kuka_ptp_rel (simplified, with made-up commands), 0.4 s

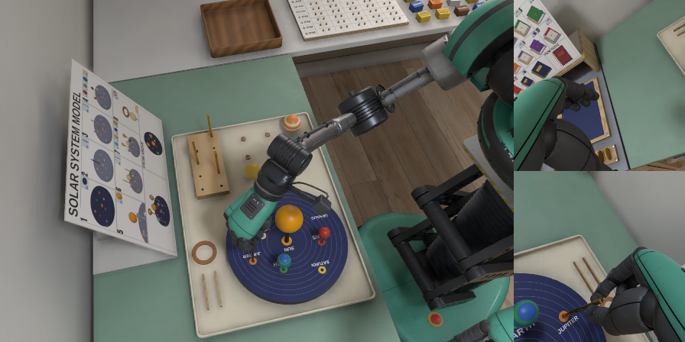R joints 54 13 -29 89 27 -83 10, 627 -67 122, 3 1 -100, 92 38 3, 0, tips 15 40 125, 16 56 125, 6 44 69, -10 41 61, -21 40 55. L joints 71 76 -25 136 81 -100 52, 404 252 320, 0 -1 -100, -100 -1 0, 96, tips 15 12 123, 21 -106 124, 4 -106 125, -12 -107 122, -28 -104 102. Torso joints 203. Base. Camera 717 257 911, -17 -52 -84, -94 34 -2

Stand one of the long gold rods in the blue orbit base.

R: PTP_REL {A1 -0.47, A2 0.00, A3 -0.19, A4 -0.06, A5 -0.23, A6 0.55, A7 0.06}
